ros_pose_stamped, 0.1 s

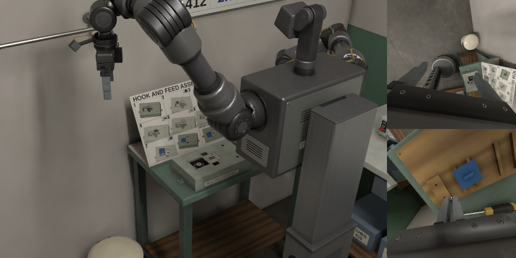R 514 -414 71, 1 0 -100, 28 96 0, 8. L 344 494 548, 0 0 -100, 86 -51 0, 110. Base. Camera -824 1043 1169, 69 -51 -52, -58 -81 2
right_pose: {position: {x: 0.5138, y: -0.4139, z: 0.0708}, orientation: {x: 0.142, y: 0.990, z: 0.002, w: 0.003}}
right_gripper: {position: 0.0079}
left_pose: {position: {x: 0.3442, y: 0.4943, z: 0.5478}, orientation: {x: -0.868, y: -0.497, z: 0.001, w: 0.001}}
left_gripper: {position: 0.1100}
base: {forward: 0.0000, left: 0.0000, turn_left: 0.000}

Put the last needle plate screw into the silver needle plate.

right_pose: {position: {x: 0.5087, y: -0.3628, z: 0.0781}, orientation: {x: 0.023, y: 1.000, z: 0.000, w: 0.003}}
right_gripper: {position: 0.0062}
left_pose: {position: {x: 0.3444, y: 0.4947, z: 0.5477}, orientation: {x: -0.868, y: -0.497, z: 0.002, w: 0.001}}
